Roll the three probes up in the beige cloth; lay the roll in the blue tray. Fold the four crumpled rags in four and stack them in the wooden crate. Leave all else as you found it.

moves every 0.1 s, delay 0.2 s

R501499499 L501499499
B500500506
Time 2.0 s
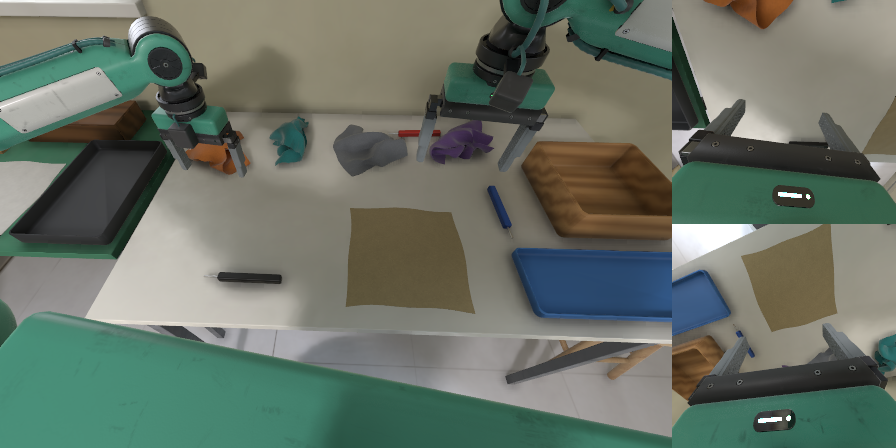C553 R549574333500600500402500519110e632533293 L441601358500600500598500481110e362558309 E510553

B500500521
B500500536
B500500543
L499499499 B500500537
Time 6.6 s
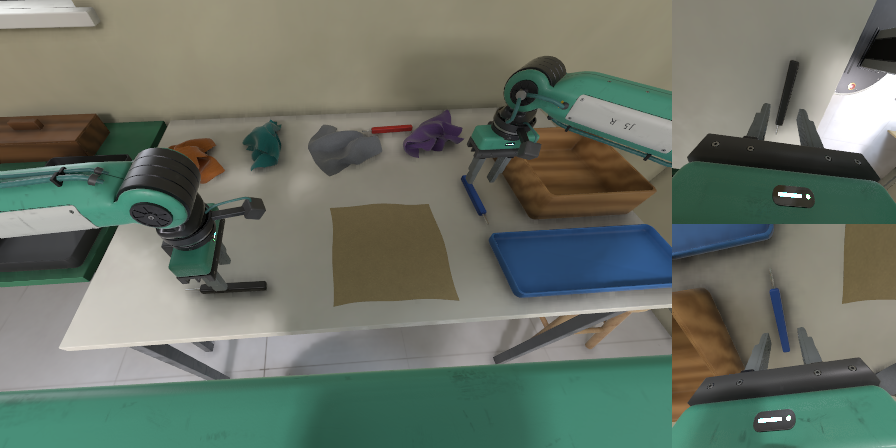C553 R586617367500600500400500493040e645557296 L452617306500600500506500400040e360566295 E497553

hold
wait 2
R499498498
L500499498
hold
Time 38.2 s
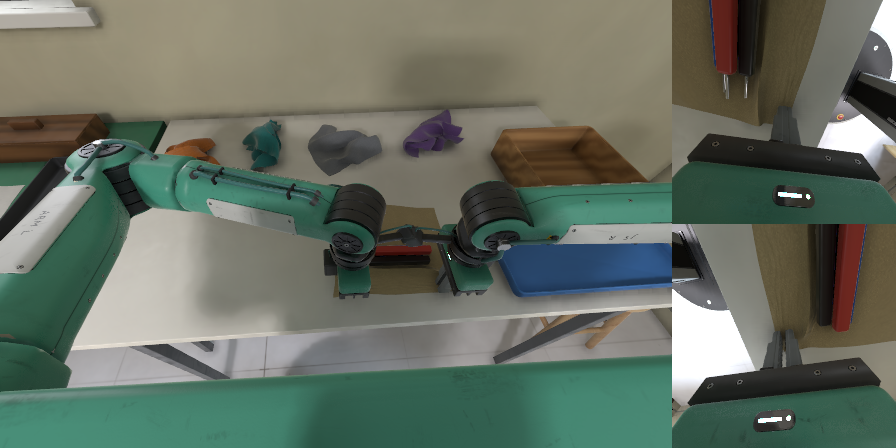C553 R553630308500600500495500600006e644564297 L508630306500600500505500400000e418578329 E497553

hold
hold
hold
hold
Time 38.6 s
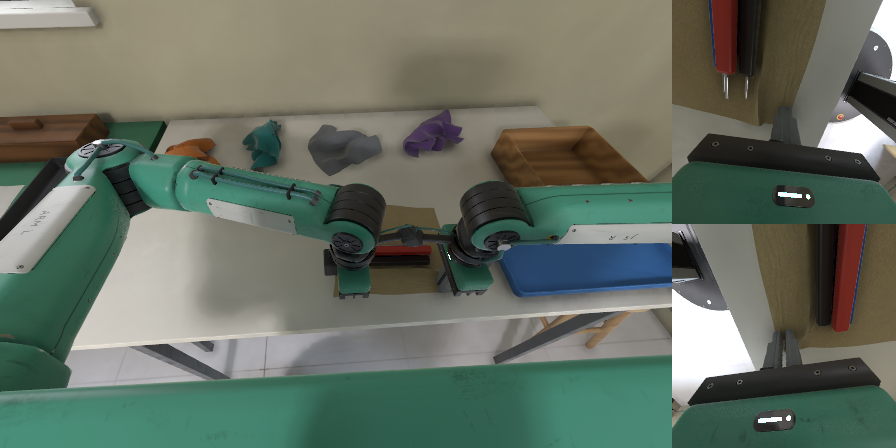C553 R553630308500600500495500600006e644564297 L508630306500600500505500400000e418578329 E497553

hold
hold
hold
hold
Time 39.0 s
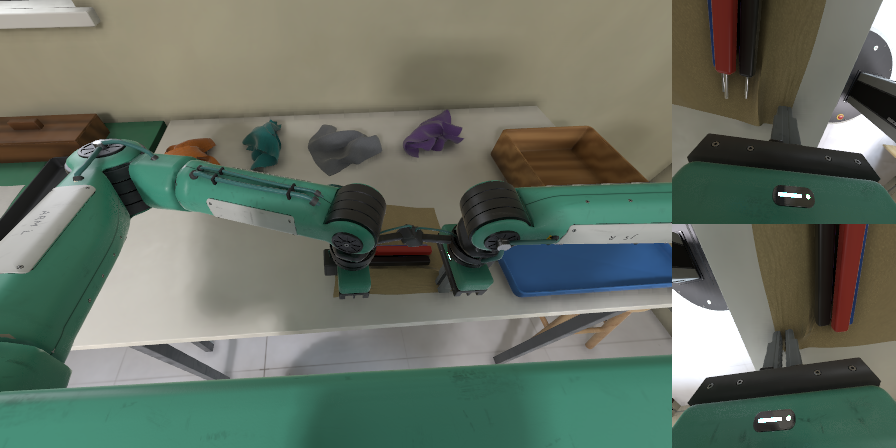C553 R553630308500600500495500600006e644564297 L508630306500600500505500400000e418578329 E497553

hold
hold
hold
hold
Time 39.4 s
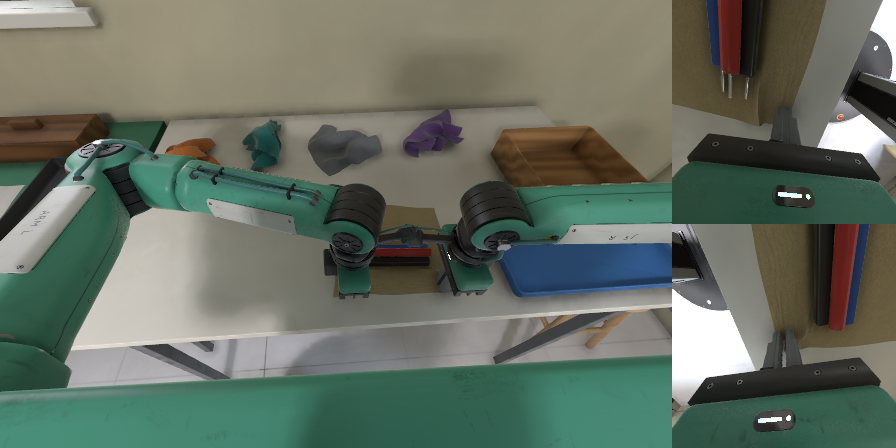C553 R553630308500600500495500600006e644564297 L508630306500600500505500400000e418578329 E497553

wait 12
L499500500500500500513
hold
hold
hold
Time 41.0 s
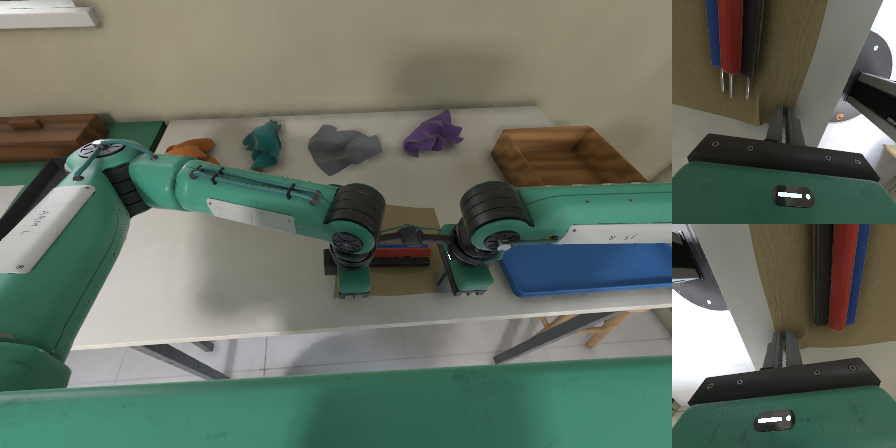C553 R553630308500600500495500600006e644564297 L508630306500600500505500400013e418578329 E497553

hold
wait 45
L499500500500500500513
hold
hold
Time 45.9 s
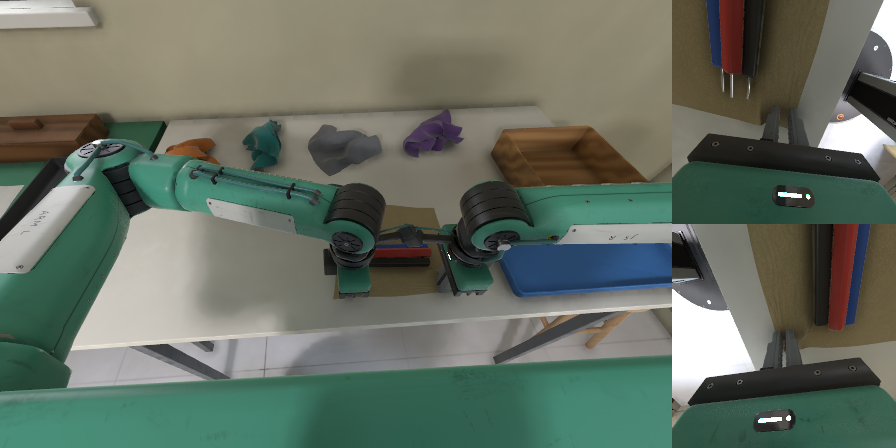C553 R553630308500600500495500600006e644564297 L508630306500600500505500400013e418578329 E497553

hold
hold
hold
hold
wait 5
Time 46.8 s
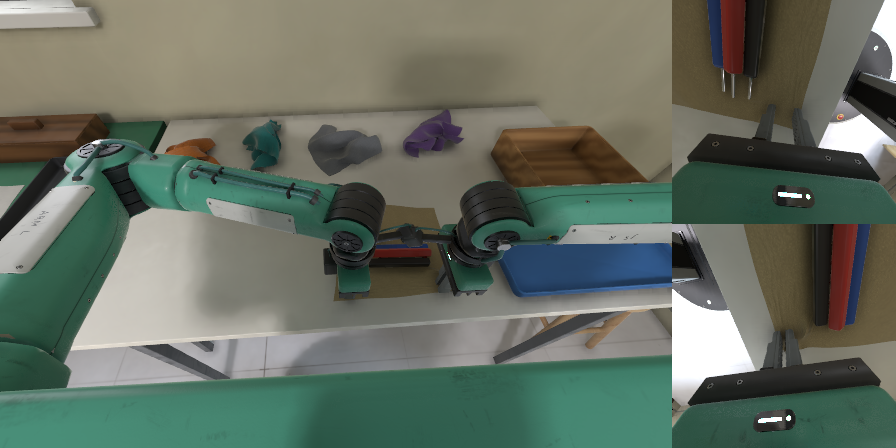C553 R553630308500600500495500600006e644564297 L508630307500600500505500400026e418578329 E497553

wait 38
L500500500500500500512
hold
hold
L499500499
hold
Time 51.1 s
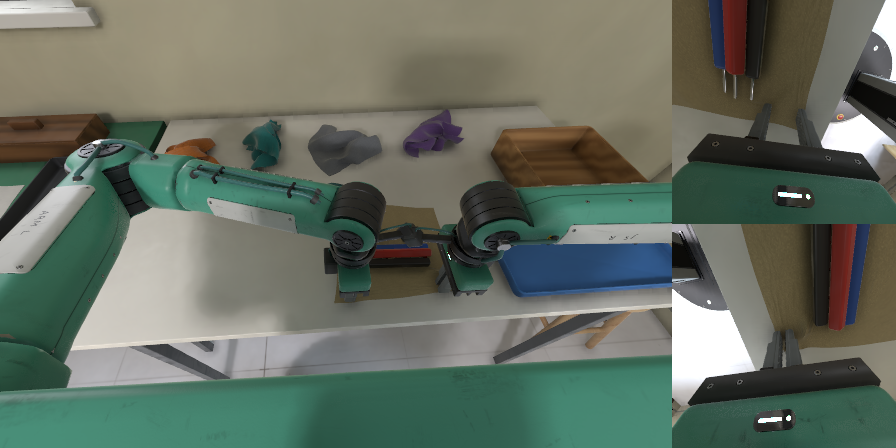C553 R553630308500600500495500600006e644564297 L508630307500600500505500400037e418578329 E497553

L499502499
L499503499
hold
hold
hold
L499503499500500500493
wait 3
L499503500500500500494
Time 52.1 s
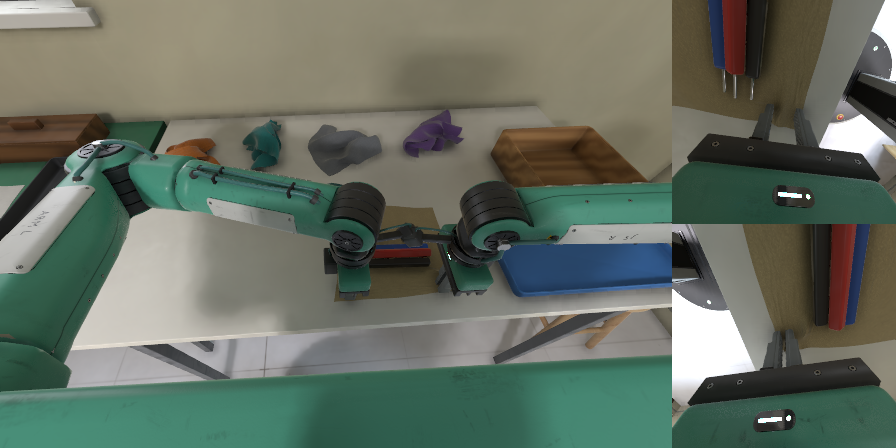C553 R553630308500600500495500600006e644564297 L508630307500600500505500400031e418578329 E497553

hold
hold
hold
L499503499501500500494
hold
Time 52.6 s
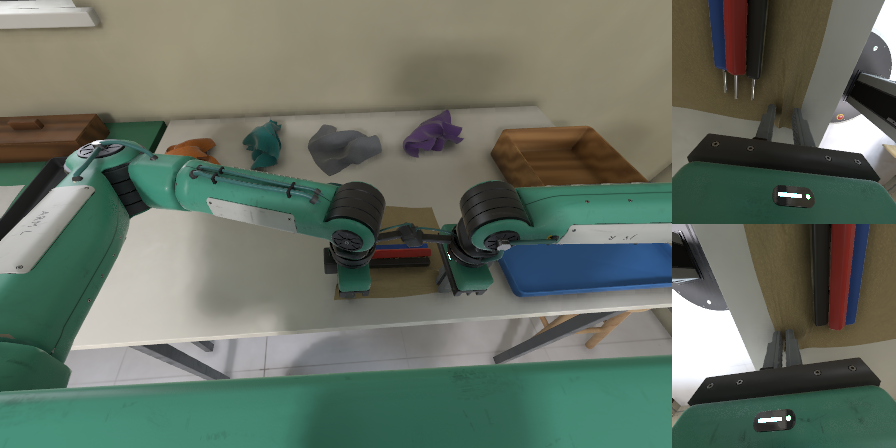C553 R553630308500600500495500600006e644564297 L508630307500600500505500400025e417578329 E497553

L499503499500500500500
hold
hold
hold
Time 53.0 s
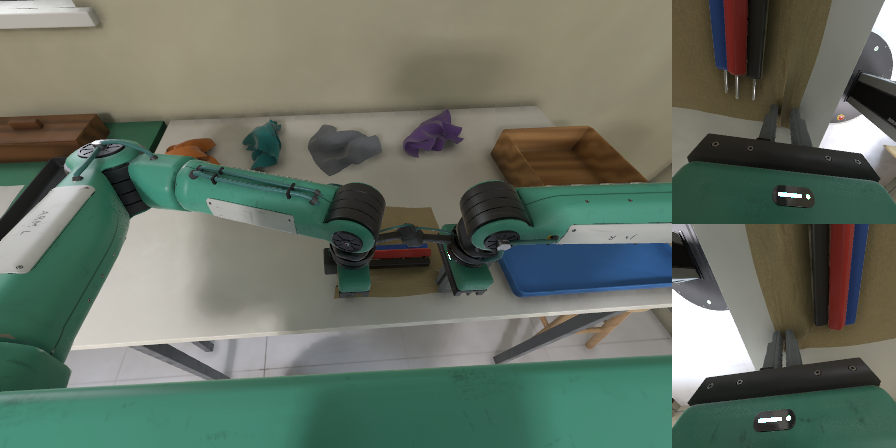C553 R553630308500600500495500600006e644564297 L508630307500600500505500400019e417578329 E497553

L499503499500500500493
L499502499
hold
L499502500
L499502500500500500494
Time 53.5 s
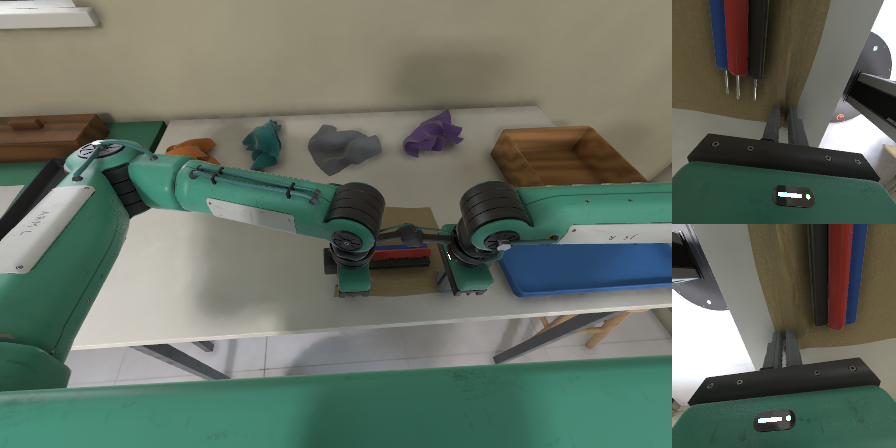C553 R553630308500600500495500600006e644564297 L508630307500600500505500400012e417578329 E497553

L499502500500500500494
hold
hold
hold
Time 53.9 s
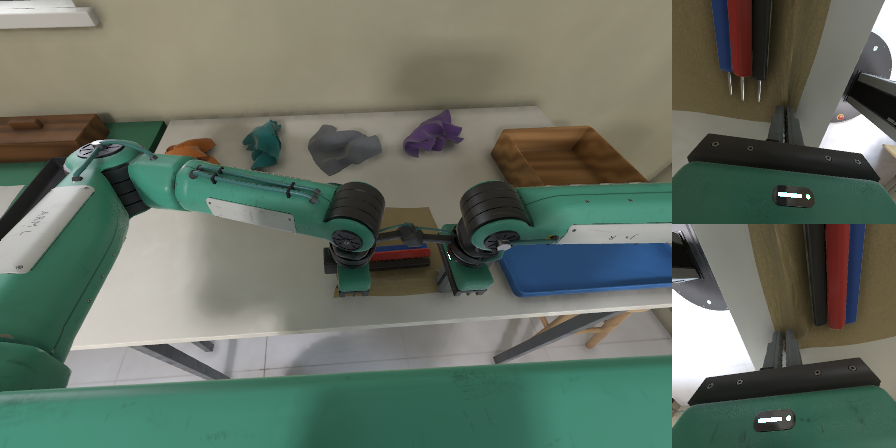C553 R553630308500600500495500600006e644564297 L508630307500600500504500400003e417578329 E497553

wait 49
R499495500 L499495499
R499490501 L499489499
R499486502498500499500 L499485501498500500495
R499485504495500499500 L499485503495500500500
R499485507492500499500 L499485507492500499500
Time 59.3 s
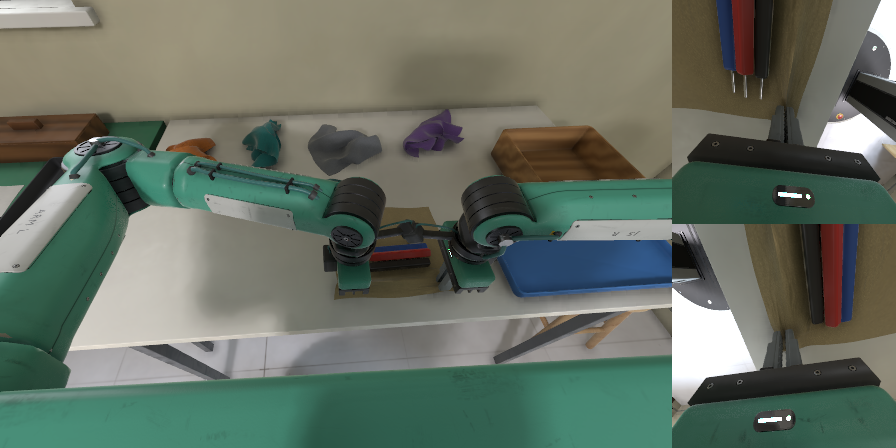C553 R553627309500600499496501600006e644562297 L508627307500600499504499400002e417576329 E497553

R499486510489500499500 L499485509489500499500
R499486511487500499500 L499486511487500499500e493497499
R499488512486500499500 L498488513486500499500
R499490514485500499500 L498489515485500499500
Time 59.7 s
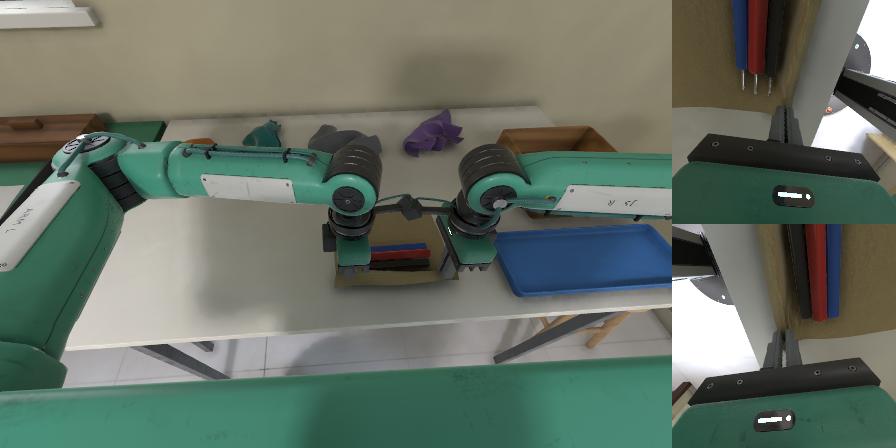C553 R553621313501599484496517599006e642560300 L508621311501599483504483401002e415575329 E497553

R498492516484500499500 L498492515484500499500
R497494516484500499500e486499517 L499495516484500499500
R498497516484500499500 L498498516484500499500
R499500516484500499500 L498500516485500499500
